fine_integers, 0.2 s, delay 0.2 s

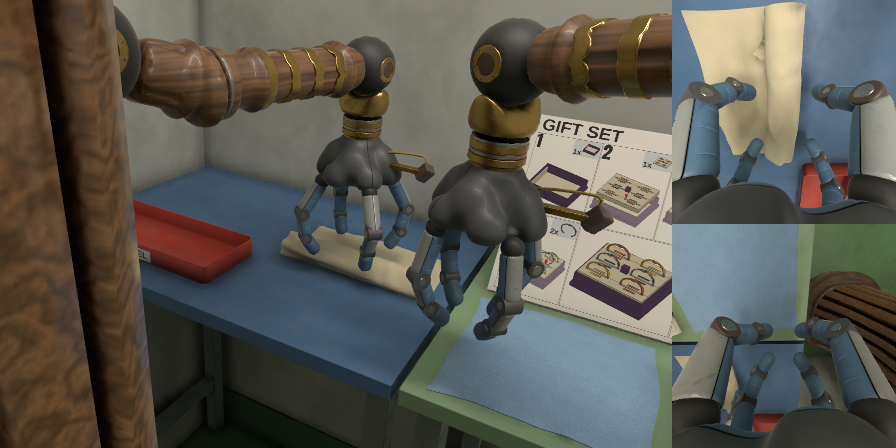R 401 -196 109, 0 0 -100, -72 70 0, 50, tips 0 -35 179, 35 0 179, 0 35 179, -34 0 179. L 570 49 57, 0 0 -100, -70 -72 0, 110, tips 0 65 179, 65 0 179, 0 -65 179, -65 0 179. Base. Camera -175 -326 466, 80 44 -41, 50 -86 6
40111,-19581,10914,12204,-28934,21,5004,0,-3499,17900,3468,-23,17918,19,3465,17872,-3427,21,17884,56979,4911,5702,-29089,11857,39,10994,0,6496,17918,6452,4,17855,-14,-6458,17883,-6492,11,17859,0,0,0

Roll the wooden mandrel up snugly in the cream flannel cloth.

40137,-19590,10899,12204,-28933,22,5027,0,-3510,17900,3526,-22,17925,18,3522,17880,-3441,22,17881,58435,4919,2089,-29181,11748,-34,11019,0,6429,17915,6487,4,17859,-14,-6493,17887,-6491,2,17861,-3,5,0
